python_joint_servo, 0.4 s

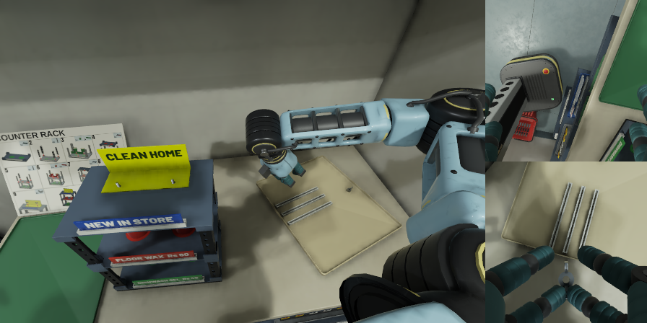R joints 100 70 -108 125 -114 101 43, 411 -360 1132, 11 -48 -87, -98 -20 -1, 18, tips 19 -17 131, 19 17 131, -19 7 128, -19 -7 127. L joints 117 103 -118 124 -91 91 13, 333 401 1121, -2 -9 -100, 99 -17 0, 112, tips 19 66 131, 19 -66 131, -19 -66 131, -19 66 131. Torso joints 874. Base. Head -32 44. Camera 122 -43 1578, 61 -38 -70, -53 -85 0
right.servo_j([1.741, 1.215, -1.886, 2.180, -1.992, 1.761, 0.755])
right.gripper.move(0.018)
right.move_thumb(0.019, -0.017, 0.131)
right.move_index(0.019, 0.017, 0.131)
right.move_middle(-0.019, 0.007, 0.128)
right.move_ring(-0.019, -0.007, 0.127)
left.servo_j([2.037, 1.803, -2.054, 2.166, -1.586, 1.585, 0.219])
left.gripper.move(0.112)
left.move_thumb(0.019, 0.066, 0.131)
left.move_index(0.019, -0.066, 0.131)
left.move_middle(-0.019, -0.066, 0.131)
left.move_ring(-0.019, 0.066, 0.131)
torso.move(0.874)
base.move(0.000, 0.000, 0.000)
head.move(-0.557, 0.770)

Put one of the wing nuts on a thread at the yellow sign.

right.servo_j([1.955, 0.832, -1.824, 2.122, -1.646, 1.883, 0.897])
right.move_middle(-0.019, -0.004, 0.122)
right.move_ring(-0.019, 0.004, 0.122)
left.servo_j([2.039, 1.806, -2.051, 2.167, -1.584, 1.589, 0.218])
left.move_middle(-0.019, -0.067, 0.131)
torso.move(0.873)
